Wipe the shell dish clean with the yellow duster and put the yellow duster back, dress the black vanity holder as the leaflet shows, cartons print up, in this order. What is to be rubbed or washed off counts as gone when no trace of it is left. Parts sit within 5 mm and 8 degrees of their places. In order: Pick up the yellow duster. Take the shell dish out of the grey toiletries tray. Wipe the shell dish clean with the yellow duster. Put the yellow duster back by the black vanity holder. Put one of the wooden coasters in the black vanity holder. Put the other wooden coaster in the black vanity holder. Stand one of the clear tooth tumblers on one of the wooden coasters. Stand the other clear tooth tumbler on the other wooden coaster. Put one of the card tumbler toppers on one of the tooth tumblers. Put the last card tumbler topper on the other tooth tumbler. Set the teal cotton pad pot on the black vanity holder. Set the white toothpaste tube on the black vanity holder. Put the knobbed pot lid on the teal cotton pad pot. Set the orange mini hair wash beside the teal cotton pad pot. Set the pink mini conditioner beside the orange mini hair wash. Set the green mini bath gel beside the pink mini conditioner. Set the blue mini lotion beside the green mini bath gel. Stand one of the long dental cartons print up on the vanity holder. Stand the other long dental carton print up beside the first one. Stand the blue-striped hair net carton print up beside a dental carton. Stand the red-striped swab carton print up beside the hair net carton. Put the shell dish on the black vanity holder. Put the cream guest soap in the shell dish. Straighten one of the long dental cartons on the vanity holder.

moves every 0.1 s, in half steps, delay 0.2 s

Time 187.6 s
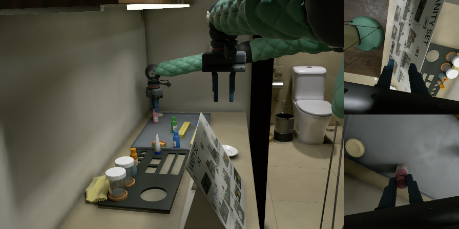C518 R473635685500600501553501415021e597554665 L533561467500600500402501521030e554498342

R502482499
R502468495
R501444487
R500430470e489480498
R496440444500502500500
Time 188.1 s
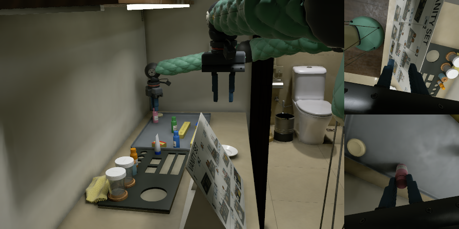C518 R473631684500600500553500415020e598552666 L532562467501600500402501521030e554498342

R494464415500504500500
R490484399500506500500
R489494397
R489498397498504501500
R491496397498506501500
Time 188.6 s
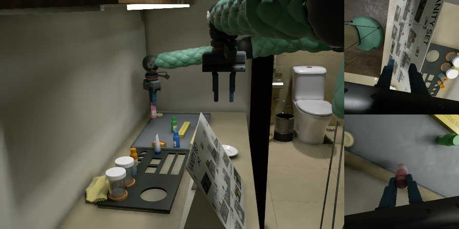C518 R471621665500600501550501413020e597551666 L533562467500600500402501521030e554498342

R492494398e459516477
R490494395500504500500
R490494395500506500500
R491496397500506500500
R491496397500504500500
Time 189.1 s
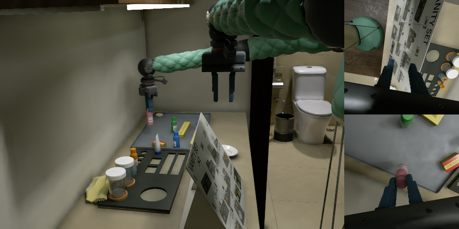C518 R468621637500600501546501411020e592554662 L533562467501600500402501521030e554498342

R490496399498504501500
R491496397498504501500e449524461
R492496398500506500500e447518460
R491496397500506500500
R490496395
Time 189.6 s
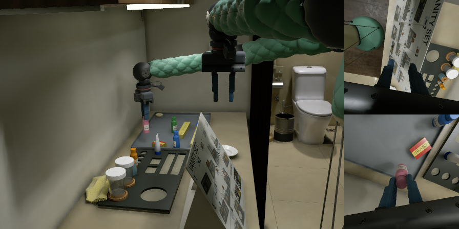C518 R465621611500600500542500409020e584558657 L532562467501600500402501521030e554498343

R490496399500504500500
R491496401500506500500
R491496397
R491498397500504500500e441520441
R492502405500506500500e447518443
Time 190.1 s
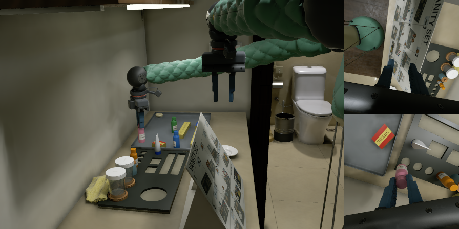C518 R462621583500600500538500407020e573563646 L532562467501600500402501521030e554498343

R492508417e454520447
R496518450
R502520482
R504512499
hold
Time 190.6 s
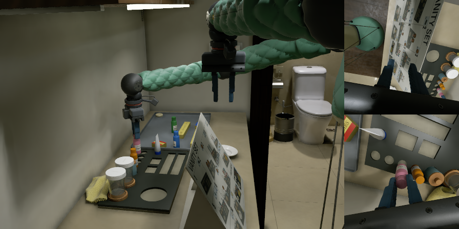C518 R459624561500600500535500406020e563568635 L532562467501600500402501521030e553498343

hold
hold
hold
R501500497
R501506497500502500500
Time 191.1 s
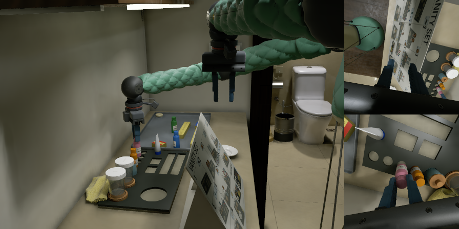C518 R459626561500600500535500406020e563568635 L533561467500600500402501521030e554498343

R502508499
R502508499500500500500
R502508499
R501506497
R501506497
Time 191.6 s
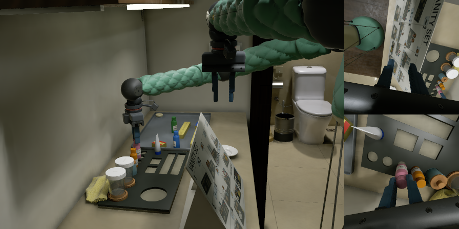C518 R459629561500600500534500406020e563569635 L532562467501600500402501521030e554498343

R501506497
R502506499
R504504499
R504502499
R502500499
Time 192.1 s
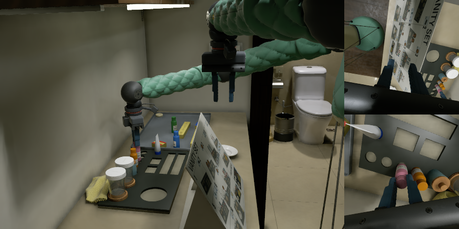C518 R459631561500600500534500406020e563571634 L532562467501600500402501521030e554498343

R501500497
R503500497
R504502499
R502504499
R502504499
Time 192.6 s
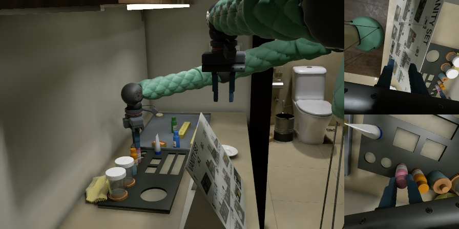C518 R459633561500600500534500406020e563571634 L532562467501600500402501521030e554498343

R501502497
R501502497
hold
R502496499
hold
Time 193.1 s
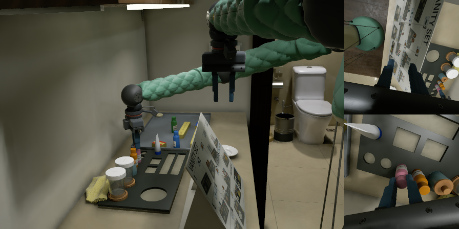C518 R459634561500600500534500406020e563572633 L533561467500600500402501521030e553498343

hold
R503496497
hold
hold
R502496499500500500513
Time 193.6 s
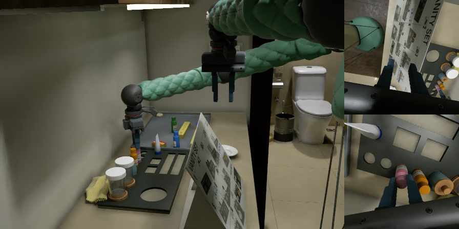C518 R459634561500600500534500406020e563572634 L532562467501600500402501521030e553498343

hold
hold
hold
R503494497
R503482497
R504466500
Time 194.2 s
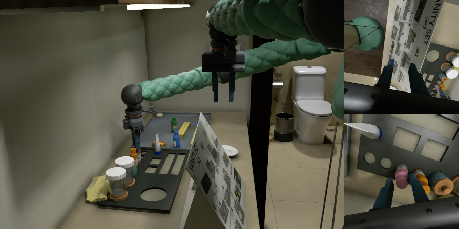C518 R459634561500600500534500406033e563572634 L532562467501600500402501521030e553498343

R510446515500498500500
R518436532500496500500
R531452559500494500500
R542476583500492500503
R547492596500490500500
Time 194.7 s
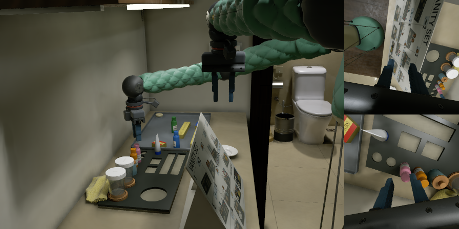C518 R461624565500600500536500407033e565568638 L532562467501600500402501521030e553498343

R547496598500490500505e552480549
R545498592500490500500e548476544
R545498592500490500500
R548496593500490500500
R548494593500490500503
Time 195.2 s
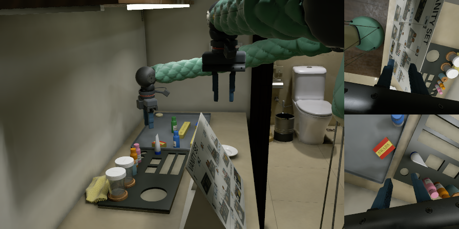C518 R472622590500600500544500410038e582561654 L533561467500600500402501521030e554498343

R547496596502490499500
R545496592500490500500
R546496594500490500500
R545496592500490500503
R545496592500492500500
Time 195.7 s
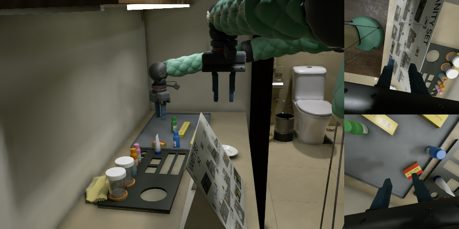C518 R486622619500600500553500415041e604551669 L533562467500600500402501521030e554498343

R548498593500492500500
R542508583500492500500e531476514
R536520572502492499500
R522526541
R509526512500498500500
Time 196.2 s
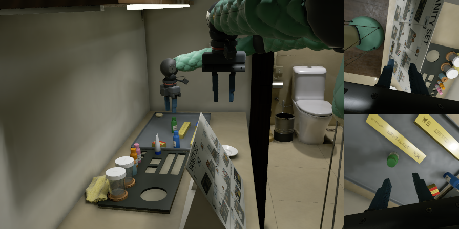C518 R496623642500600500560500420044e617543675 L533561467500600500402501521030e554498342

R502514499
hold
hold
hold
hold
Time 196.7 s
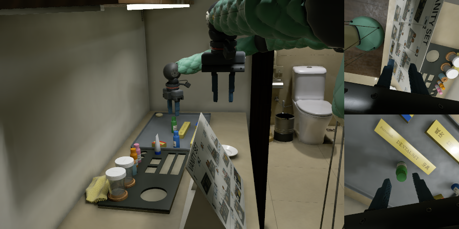C518 R498629648500600500562500421044e619543675 L532562467501600500402501521030e554498342

R501504497
R501512497500500500492
R501520497
R501524497
R501522497
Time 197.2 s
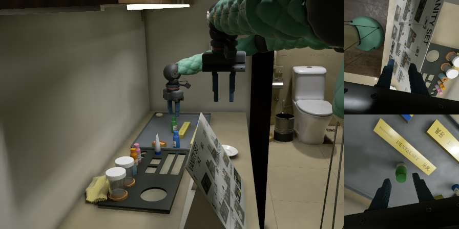C518 R498630648500600500562500421044e619543675 L533561467500600500402501521030e554498343

R501512497503500501493
hold
R503496497500500500500
hold
R502496499500500500492
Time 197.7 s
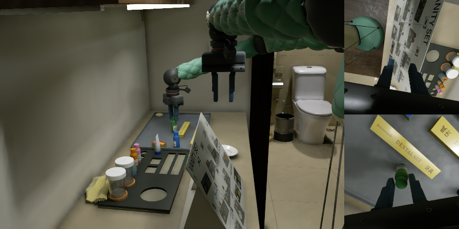C518 R498636648500600501562501421029e618545674 L532562467501600500402501521030e554498342

hold
R501496497500500500492
hold
R504496499500500500492
R504496499
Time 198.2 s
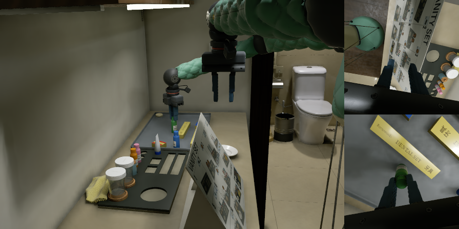C518 R498635647500600500562500421020e618545674 L532562467501600500402501521030e554498342

R502488499
R501474497
R498454490
R494434479
R484436457
R468456431
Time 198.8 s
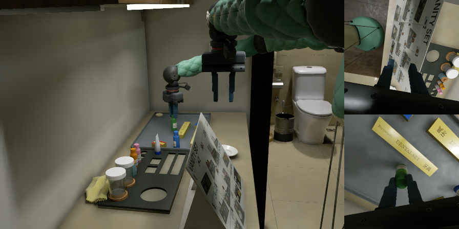C518 R498631647500600500562500421020e618544675 L532562467501600500402501521030e554498342

R457480409
R455492404e423542465
R456496405e422534463
R455496404e423538459
R456494401
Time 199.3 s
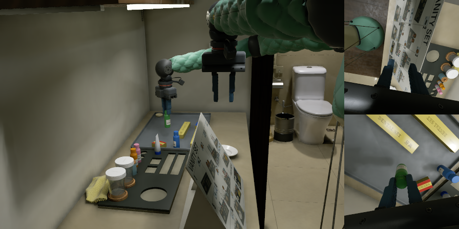C518 R489621628501600500562500421020e607549670 L532562467501600500402501521030e554498343

R458494405
R457496403
R456496399
R456496405501500502500
R455496402e419524437
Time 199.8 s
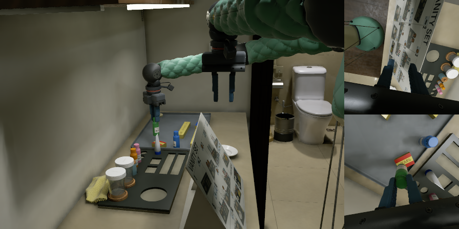C518 R476621601501600500562500421020e589558659 L533561467500600500402501521030e554498343

R457500407
R461502414
R474512437
R489522470
R500520494
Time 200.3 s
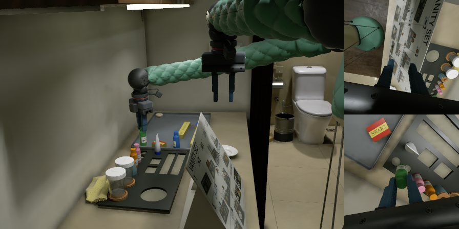C518 R463622576500600500562500421020e571564644 L532562467501600500402501521030e554498343

hold
hold
hold
hold
hold
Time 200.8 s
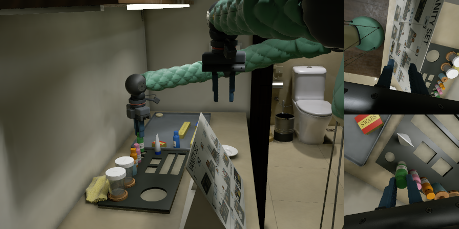C518 R462626572500600500562500421020e569566642 L533561467500600499402501521030e554498343

hold
R501502497
R501506497
R503506497
R502506499
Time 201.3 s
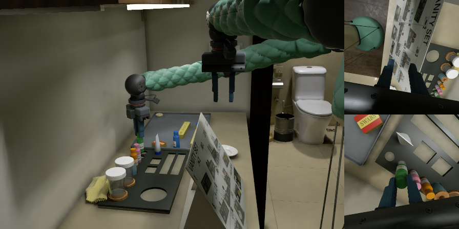C518 R461627572500600500562500421020e568567641 L532562467501600500402501521030e554498343

R501506497499500498500
R501506497
R501506497
R502508499
R502506499
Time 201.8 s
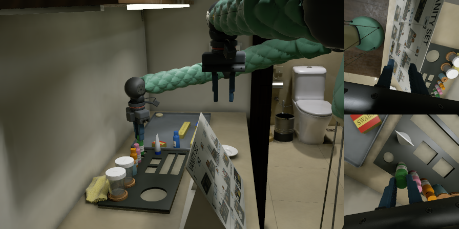C518 R461630572501600500562499421020e568568640 L532562467501600500402501521030e554498343

R502504499
R504502499
R504502499
hold
R501500497
